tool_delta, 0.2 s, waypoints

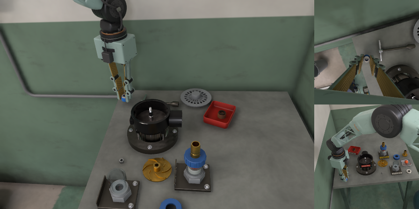R -164 574 817, 1 100 0, 87 0 -49, 26. Camera 1426, -4 61 79, 100 6 0

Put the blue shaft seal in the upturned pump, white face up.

R500501455500499500474
